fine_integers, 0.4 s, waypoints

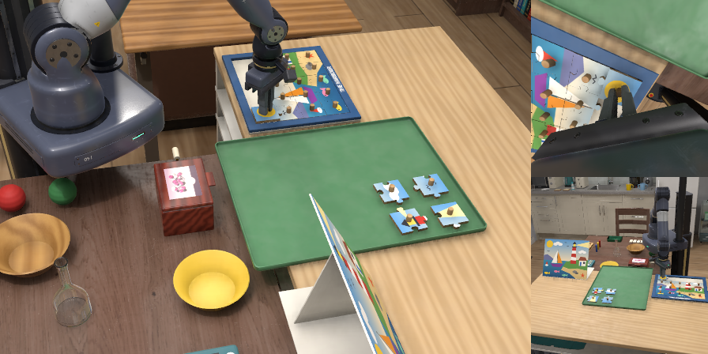R 197 434 38, 0 0 -100, 22 -98 0, 11. Base. Camera 1191 -486 1011, -55 51 -66, 66 75 3
19719,43446,3753,-31196,-3438,4,1055,0,0,0

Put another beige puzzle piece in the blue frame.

19682,43462,2916,-31196,-3433,4,0,-1,-2,2
